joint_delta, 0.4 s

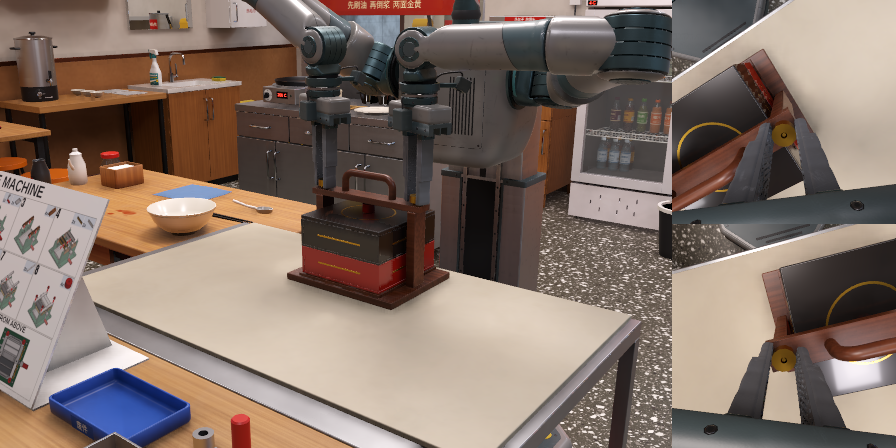R joints 128 20 -122 121 -65 59 106, 473 -65 192, 0 0 -100, 38 92 0, 25. L joints 104 39 -94 126 -78 88 -117, 474 150 194, 0 0 -100, 39 92 0, 25. Torso joints 680. Base. Camera 1533 827 517, -74 -61 -29, -63 78 -1

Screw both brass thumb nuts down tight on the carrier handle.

R500500501497503502498515 L500499500500501500501515 B500500500
